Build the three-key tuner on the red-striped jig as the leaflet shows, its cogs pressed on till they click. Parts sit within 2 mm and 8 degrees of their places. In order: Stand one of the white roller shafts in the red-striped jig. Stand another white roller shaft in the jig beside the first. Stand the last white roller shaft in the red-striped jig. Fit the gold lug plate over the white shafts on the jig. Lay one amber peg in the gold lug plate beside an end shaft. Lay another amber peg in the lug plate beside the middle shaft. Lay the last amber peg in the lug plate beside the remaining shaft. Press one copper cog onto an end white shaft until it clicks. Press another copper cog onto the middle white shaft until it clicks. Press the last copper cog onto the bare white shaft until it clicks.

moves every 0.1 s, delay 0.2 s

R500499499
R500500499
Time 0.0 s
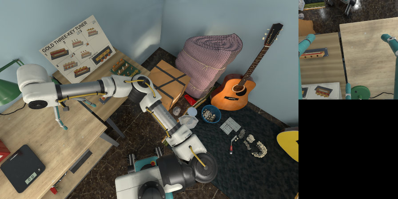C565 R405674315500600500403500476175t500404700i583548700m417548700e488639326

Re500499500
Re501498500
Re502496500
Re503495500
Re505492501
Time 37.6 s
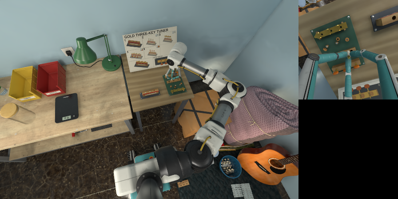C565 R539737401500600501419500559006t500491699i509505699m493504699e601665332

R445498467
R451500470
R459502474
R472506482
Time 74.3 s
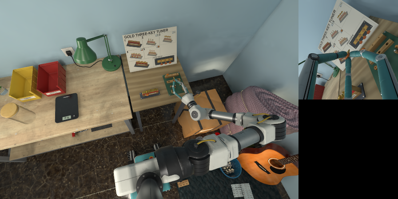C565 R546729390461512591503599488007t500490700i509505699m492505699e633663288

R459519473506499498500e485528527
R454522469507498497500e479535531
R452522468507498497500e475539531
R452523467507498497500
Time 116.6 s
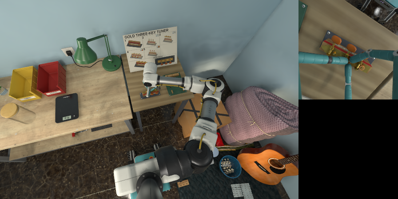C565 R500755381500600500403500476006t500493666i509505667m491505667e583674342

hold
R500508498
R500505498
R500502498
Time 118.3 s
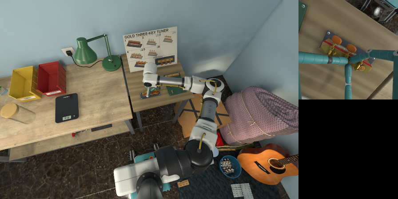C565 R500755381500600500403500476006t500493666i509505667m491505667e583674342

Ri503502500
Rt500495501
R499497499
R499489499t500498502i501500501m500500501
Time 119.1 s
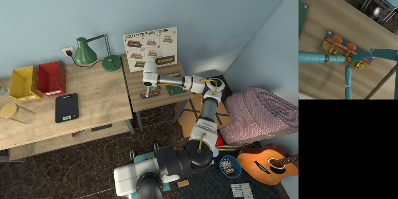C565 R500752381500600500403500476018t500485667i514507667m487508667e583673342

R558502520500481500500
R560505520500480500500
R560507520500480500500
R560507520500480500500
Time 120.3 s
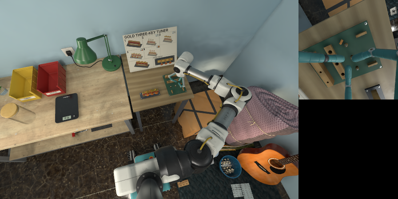C565 R557755401500600500437500422018t500485667i514507667m487508668e608666326

R505499500501498499500
hold
hold
R499499499
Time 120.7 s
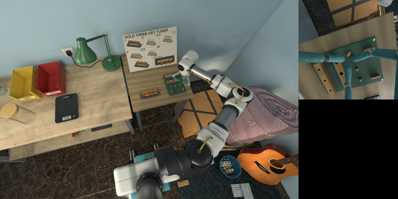C565 R564756404500600500443500418018t500485667i514507667m487508668e609666325

R499500499
R499506499500501500500
R499513498
R498518498
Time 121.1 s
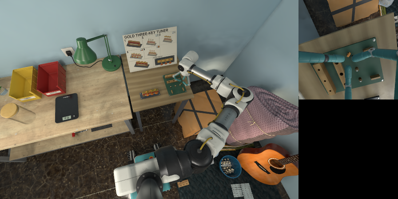C565 R564756404500600500444500417018t500485667i514507667m487508668e609666325

R498518498500501500500
R499516498
R499514498
R499510498
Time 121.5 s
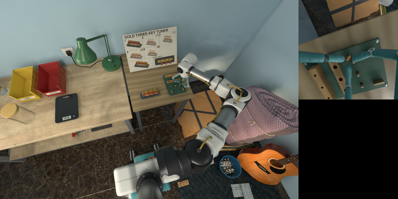C565 R564763403500600500443500418018t500485667i514507667m487508668e608669325

R499506499
hold
hold
hold
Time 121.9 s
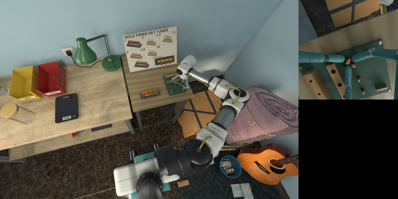C565 R564767403500600500442500418018t500485667i514507667m487508668e608670325

Rt500503500i497499500m503499500
Rt500505500i496498500m505498500
Rt500505500i496498500m505497500
Rt500505500i496498500m504497500
Rt500505500i496498500m504497500
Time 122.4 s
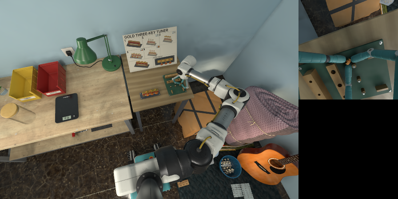C565 R564767403500600500442500418011t500488667i511506667m490506668e608670326

Rt500501500i499500500m501499500
Rt500502498i498498498m503498497
Rt500503497i496497497m505497496
Ri496497497
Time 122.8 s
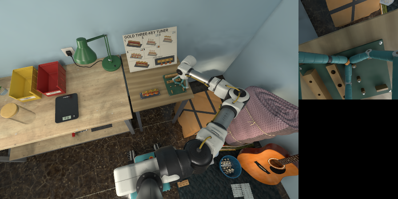C565 R564767403500600500442500418006t500491668i508505668m492505669e608670326

R500497500t500504498m505496497
R502496502i498498499m504496498
R504496505
R505497506
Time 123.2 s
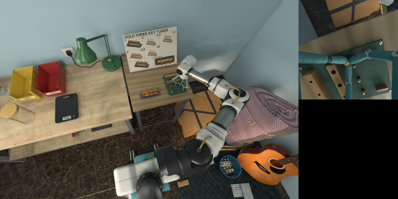C565 R564767404500600500442500418003t500492667i507504666m494505667e608670326

R504499505
R503501504
hold
hold
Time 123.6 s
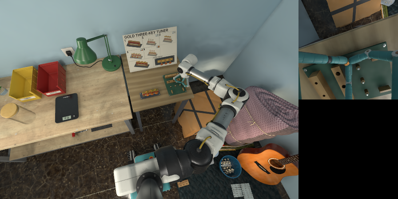C565 R566766406500600500442500418003t500492667i507504666m494505667e607670326

hold
hold
Rt500502500i499499500m502498499
Rt500499500i499500500m501500500
Ri501500500m499500500
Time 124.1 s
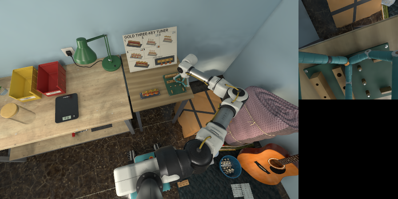C565 R566767406500600500442500418003t500492667i507504666m494505667e606671327

Rt500498499i502501499m498501499
Rt500498500i503501500m497501500
Rt500497500i503502500m497502500
Rt500493500i506504500m493504500
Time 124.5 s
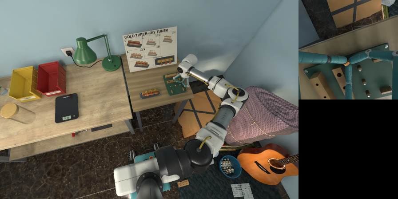C565 R566767406500600500442500418006t500490667i508505666m493505667e606671326

Rt500494500i506503501
Rm495502500
Ri502501501
R498497499500504500500
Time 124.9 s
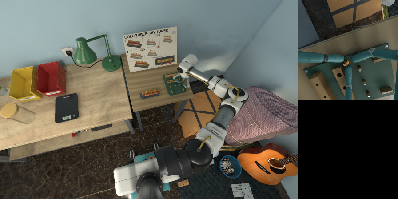C565 R566767406500600500442500418021t500483667i514508667m486509667e606671326

R497496499500510500500
R496495499500516500500
R496495499500519500500
R496495498501516500500
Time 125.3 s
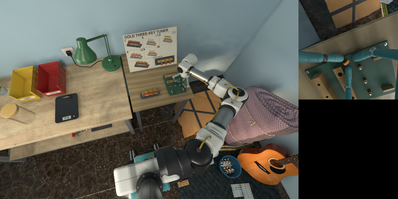C565 R565766407500600500437500423022t500482667i515509667m485509667e606671327

R495496496501510500500
R494497495
R493498494500501500500
R494498494
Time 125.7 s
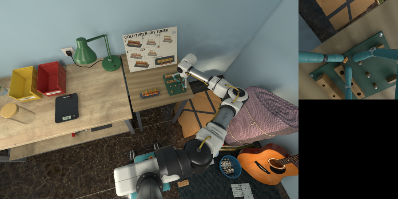C565 R564765406500600501424500435022t500482667i515509667m485509667e607671326

R494498494
R496492496
R499483499e501492501
R502477501
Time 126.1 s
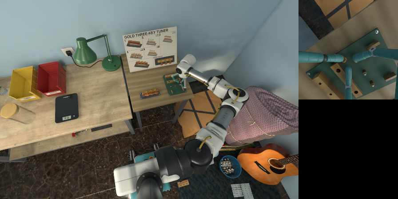C565 R562765405500600500424500435022t500482667i516508667m485509667e607671326

R504477502
R503483502
R501490501
hold
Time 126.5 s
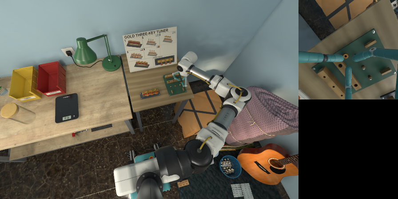C565 R563758405500600500424500435022t500482667i515509667m485509667e608668326

hold
hold
R499501499500493500500t500501500i499499499m501499499
R499504500500486500500t500503499i496498498m504497498
R499507501500478500500t500501500i499500500m501499500
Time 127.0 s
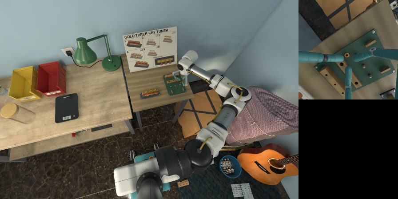C565 R563757406500600500424500435022t500482667i515509667m485509667e608667326

R499509502500475500500t500503499i496498499m503498499
R499510501500479500500t500500501i501501501m499501501
R500512500500486500500i501500501
R500513499
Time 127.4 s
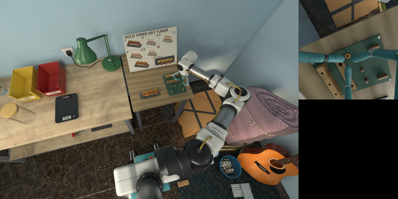C565 R563760406500600500440500420018t500484667i513508667m487507667e607668327

R500513499
R499509499
R499506499
hold
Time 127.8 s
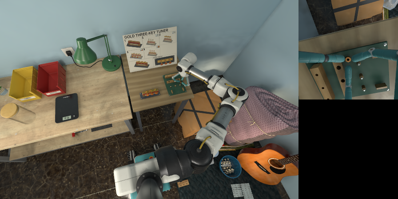C565 R564765407500600500451500413018t500484667i514508667m486508667e606670327

hold
hold
hold
Rt500505500i496498500m504498500
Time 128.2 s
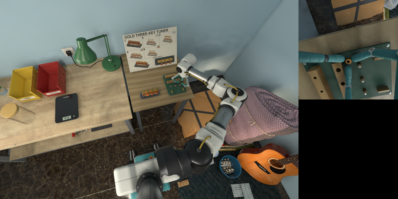C565 R563766407500600500451500413018t500484667i514508667m486508667e606671327

hold
Rt500505500i496498500m504498500
Rt500505500i496498500m504497500
Rt500505500i496498500
Rt500500499i499500500m500499500
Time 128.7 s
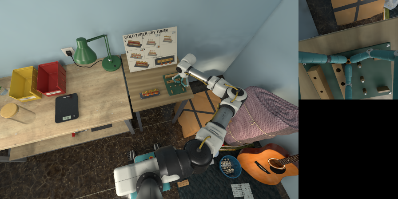C565 R564766407500600500451500413009t500490667i510506667m490506667e606671327

Rt500503498i495497497m504497497
R499500499t500502498
R499496499t500503498i495497497m506497497
R499491499t500504498i494497497
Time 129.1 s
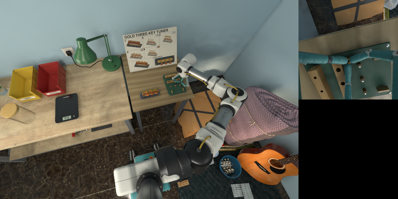C565 R564766407500600500451500413006t500492666i509505667m491505667e606671327

R499480499i493497496m507497496
R499467498t500505497i492496496m507496496e504486500
R494458496500502500500t500506497i491496495m508495495
R485456492500506500500i491495495m509495495
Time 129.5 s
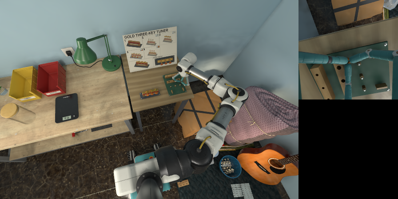C565 R564763407500600500451500413006t500492666i509505667m491505667e606670327

R470465486500512500500t500507496i490495494m510495494
R455479480500518500500
R445491475500522499500
R440497473500524500500t500508496i489495494m510494494
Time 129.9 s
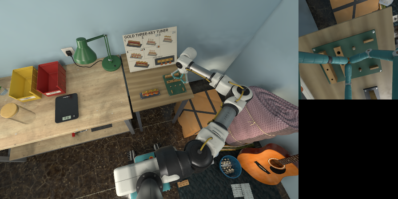C565 R557749404500600500443500418006t500492666i509505667m491505667e607665327

R440499473500525500500t500509495i488494493m511493493e482505514
R440499473499526500500t500510494i487493492m513493492e480504515
R440499473499526500500i486493492m513492492e478504516
R440499472500526500500
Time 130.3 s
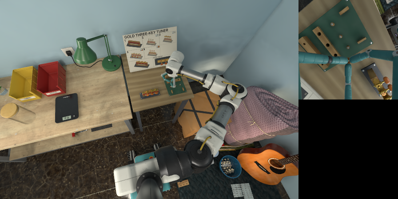C565 R537748395500600501421501438006t500493666i509505667m491505667e603666330

R443499474500524500500
R449500476500522501500
R461504482500517501500
R477509488t500509495i488494493m512493493
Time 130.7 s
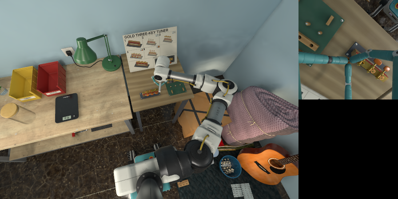C565 R516748387501600500406501465006t500493666i509505667m491505667e594668337

R489510494t500507496i489494494m510494494
Ri490495494
hold
hold
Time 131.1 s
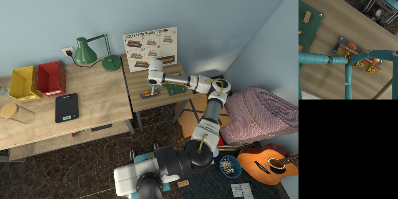C565 R509751383500600500403500476006t500492666i509505667m491505667e589671339

R499499499500501500500
hold
hold
hold
R499500498
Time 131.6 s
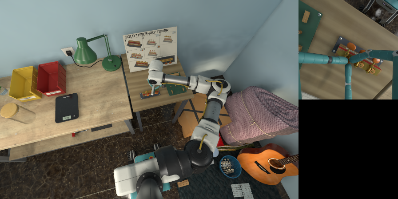C565 R508752383500600500403500476006t500492666i509505667m491505667e589672340

R499502498
R499503498
R500503499
R500502499
R500502499
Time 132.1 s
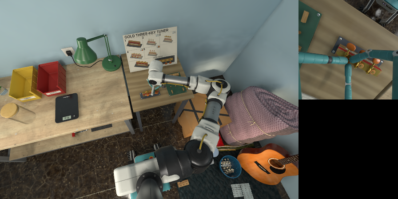C565 R508753383500600500403500477006t500492666i509505667m491505667e589672339

R499501499
hold
hold
hold
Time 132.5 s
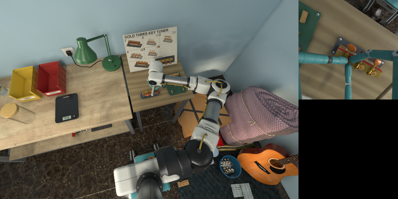C565 R508754383500600500403500477006t500492666i509505667m491505667e589673339

hold
R499500499
R499502499
R500504498
R500506498
R500508498t500508495i488495494m511493494
